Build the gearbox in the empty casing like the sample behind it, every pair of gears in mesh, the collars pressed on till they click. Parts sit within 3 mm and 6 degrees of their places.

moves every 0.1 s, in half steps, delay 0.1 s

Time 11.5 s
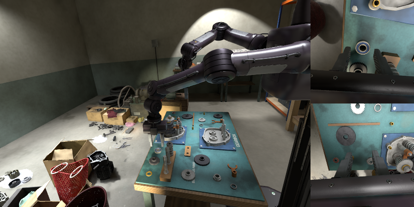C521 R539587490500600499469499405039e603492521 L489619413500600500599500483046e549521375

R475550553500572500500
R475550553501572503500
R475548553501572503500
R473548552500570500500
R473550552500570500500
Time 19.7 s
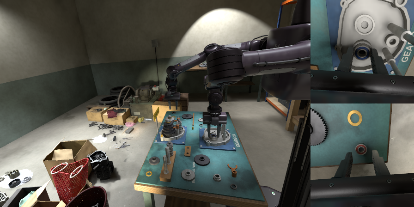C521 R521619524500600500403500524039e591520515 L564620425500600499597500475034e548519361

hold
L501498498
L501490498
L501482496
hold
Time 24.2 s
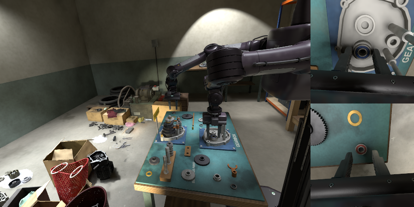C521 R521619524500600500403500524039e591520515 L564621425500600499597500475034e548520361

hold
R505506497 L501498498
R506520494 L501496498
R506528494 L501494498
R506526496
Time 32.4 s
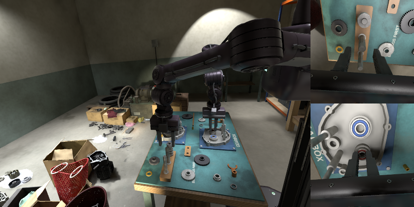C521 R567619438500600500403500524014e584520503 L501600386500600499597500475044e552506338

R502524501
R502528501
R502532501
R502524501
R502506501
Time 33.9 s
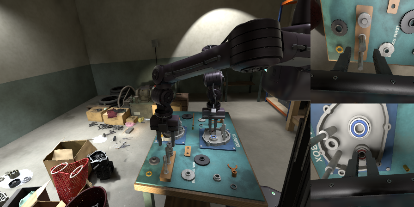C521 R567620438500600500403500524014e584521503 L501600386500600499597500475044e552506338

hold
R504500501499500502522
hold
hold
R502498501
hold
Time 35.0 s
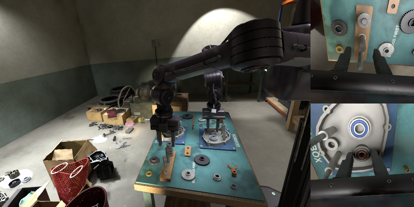C521 R567621438500600500403500524036e584522503 L501600386500600499597500475044e552506338

hold
hold
R502498501500500500482 L504498501500500500484
hold
hold
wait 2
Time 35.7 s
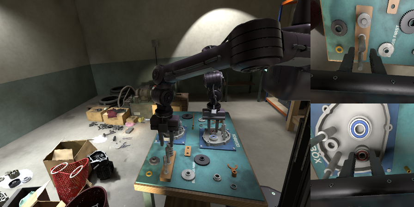C521 R567621438500600500403500524027e584522503 L501600386500600500597500475028e552506338

hold
L502506501
R501496503 L503522503
L503530503
L504526501e494512511
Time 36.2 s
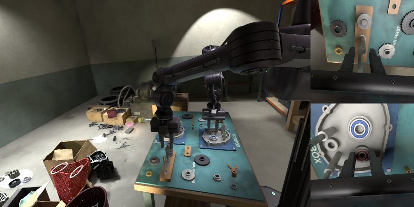C521 R567621438500600500403500524027e584522503 L501604386500600500597500475028e552509339

L504518501e497504510
L504514501
L502508501
L502502501
hold
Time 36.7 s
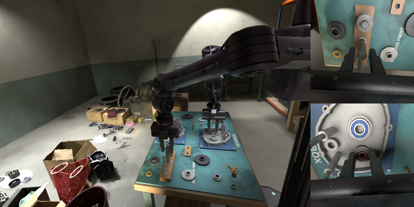C521 R567621438500600500403500524027e584522503 L501608386500600500597500475028e552509339

hold
hold
hold
L503498503
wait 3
R501494503500500500510 L504498501499500502481
hold
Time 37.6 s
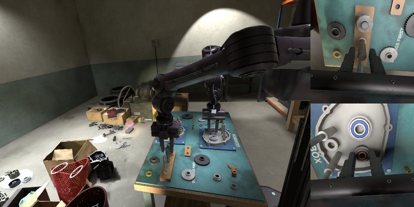C521 R567621438500600500403500524027e584522503 L501608386500600499597500475028e552509339

hold
hold
hold
R504500499
R504492499e497490495 L502492501
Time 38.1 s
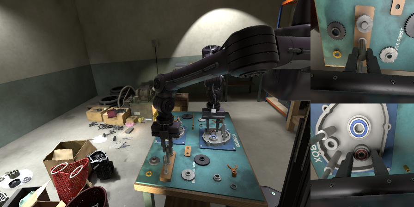C521 R567620438500600500403500524037e584522503 L501608386499600499597500475016e552509339

R504474501 L502484501
R505466518 L502470501
R509470549 L504454501
R513482576 L521448513
R514496593 L550458533
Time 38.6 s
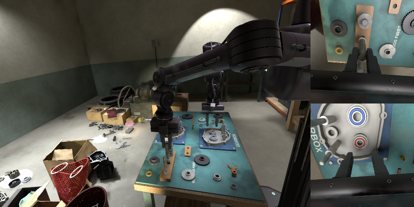C521 R568614447500600500403500524037e589516512 L502599387499600500597500475016e553505338

R514504599 L574472545
R515508597e558492561 L587482551
R514510595 L590490554e501482511
R513510597 L590496552e499476523
R515510597 L590500554
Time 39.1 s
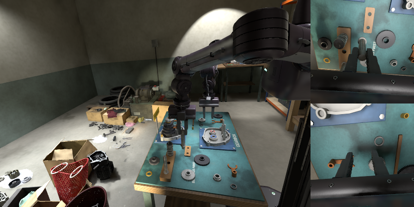C521 R571616474500600500403500524037e607515530 L525595401499600499597501475016e554501338

R513510597 L590500554
R513510597 L592502555e490500532
R513508597 L590504552e493484548
R512504586 L590504552e493484554
R511502571 L588504552e492498558
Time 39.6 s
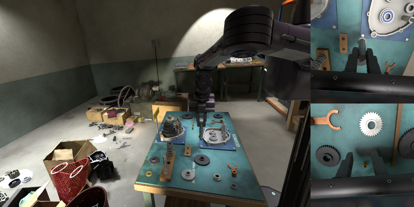C521 R575619500500600499403500524037e627515541 L549597416499600499597501475016e552499349

R506500546 L581506547e492506558
R503498518 L566508536e494508551
L543504522
R501498496 L518500508
L504498499
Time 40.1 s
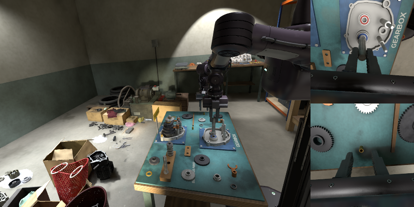C521 R575619507500600500403500524037e631515542 L564598426499600499597500475016e550500360

hold
hold
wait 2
R502498494 L499500496
L500500494
hold
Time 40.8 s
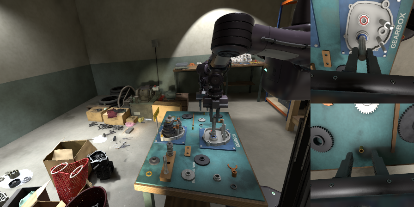C521 R575619507500600500403500524037e631515542 L564598425499600499597500475016e550500359

hold
hold
R503512497502500501484 L503504499
R504526495 L503510499
R502524494 L501514498
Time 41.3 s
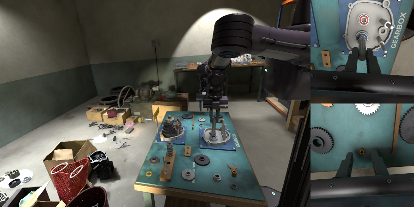C521 R576622506500600500403500524037e629517542 L564600425500600499597500475016e550501360

R501516496 L501512498
L503514497
R501500498 L503516499502500501500
R501498498 L501512498
L501508498
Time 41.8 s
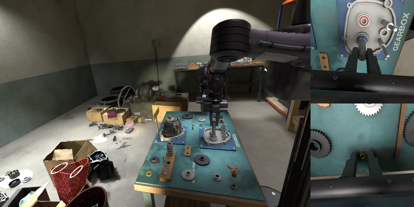C521 R576624506500600501403500524021e629517541 L564604425499600499597500475016e549503361

hold
hold
R501498498500500500479 L503500499500500500510
hold
hold
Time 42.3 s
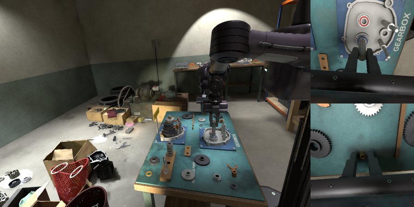C521 R575624506500600500403500524021e629517541 L564605425499600499597500475016e549504361

hold
hold
hold
R503496497 L501496496
R504488489 L501482496
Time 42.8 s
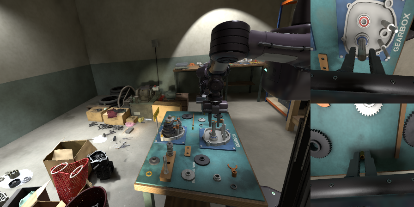C521 R576624506500600500403500524009e629517541 L564605425500600499597500475026e549504361

R503480478 L501462498
R505474459e483490494 L496440494
R507472439e470486488 L486428485e516442476
R509472419e455488483 L462444467e522444459
R512474405e445494476 L439470447e517472440
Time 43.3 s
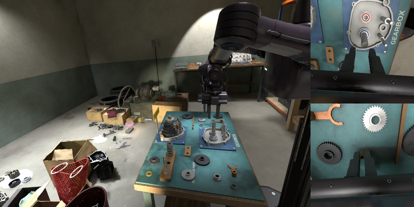C521 R577618493500600500403500524009e623515539 L560590422499600499597500475026e553493354

R510474396e435494468 L423490437e511492439
R511480394e427496460 L422506435e509502446
R510484396e423498452 L423512437e507510452
R512486397e424502444 L425514440e504520455
R514492397e422504435 L425518438
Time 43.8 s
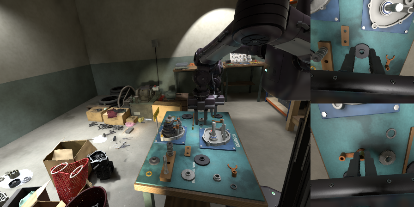C521 R580613464500600501403500524009e603514527 L538591405500600500597500475026e556494339

R512498399 L425518438
R511506413 L425518440
R508510435 L427518441
R507506466 L427516441
L426514443
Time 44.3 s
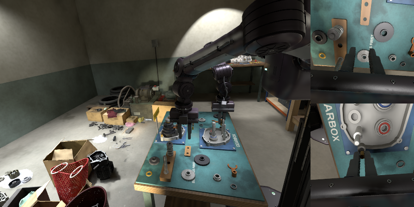C521 R582614444500600501403500524009e588517511 L517597388500600500597500475026e556498332

L426514443
R501500503 L428512443
L438504451502500501500e492528506
L453500462e492528506
L478498478
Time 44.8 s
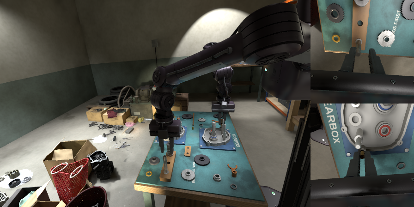C521 R582614444500600501403500524009e589518511 L498600373501600501597500475026e555503332

L495496496
hold
L503498503
hold
hold
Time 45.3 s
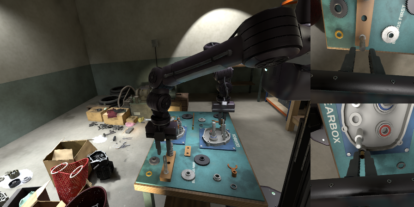C521 R582614444500600501403500524009e589518511 L497600372500600501597500475026e555503332

R501500503
L505498504
R503500503
hold
hold
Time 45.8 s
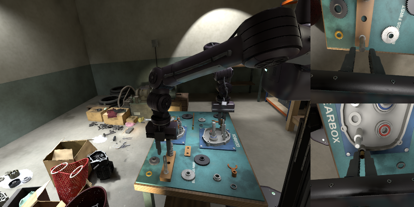C521 R582614445500600501403500524009e589518512 L498600373500600501597500475026e555503332

hold
R502504501 L502498501
R502508501
R504512501
R504512501
R502506501
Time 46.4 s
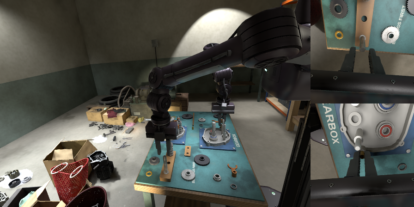C521 R582617444500600501403500524009e589519511 L497600373500600501597500475026e555503332

hold
hold
R502510501
R502518501
R502520501e497504497
R504522501
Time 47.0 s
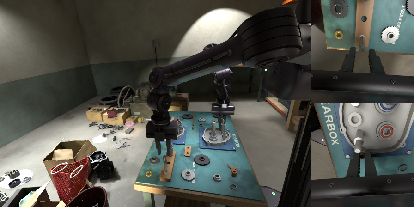C521 R582618444500600501403499524009e588519511 L498600373500600501597500475026e555503333

R503522503
R503522503
hold
hold
R501504503 L502512501
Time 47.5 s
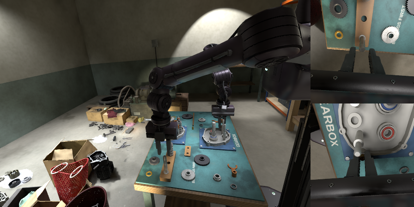C521 R582619444500600500403500524009e588520511 L498600373500600501597500475026e555503333

R502496501 L502528501
R502494501 L504530501
L504522501
L504514501
L504510501
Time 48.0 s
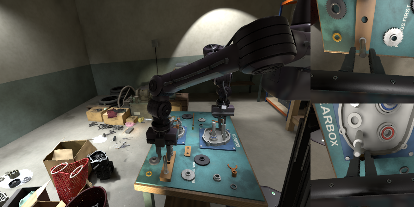C521 R582619444500600500403500524009e588520510 L497607373500600501597500475026e554507333

L504504501
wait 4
L504498499
hold
hold
hold
R502494501500500500527 L504496501500500500481
hold
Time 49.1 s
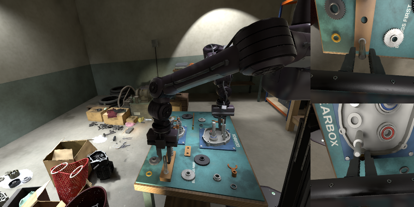C521 R582619444500600501403500524009e588520510 L498607373500600501597500475026e554507333

hold
hold
hold
L502500501
hold
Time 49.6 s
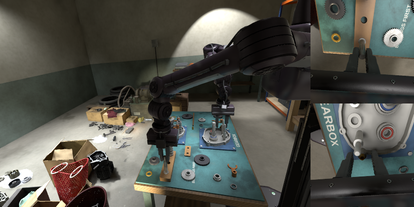C521 R582619444500600501403500524036e588520510 L498607373500600501597500475013e554507333

hold
R504490501 L502494501
R502474501 L502486501
R493466517 L504470501
R476472543 L504454501
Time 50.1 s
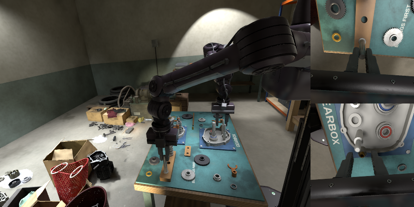C521 R581614445500600501403500524036e589517512 L498605373500600501597500475013e554506333

R462484566 L504440514
R453498580 L505430537
R450508585 L519436559
R449512587 L538450571e497474530
R450512585e531492529 L553464576
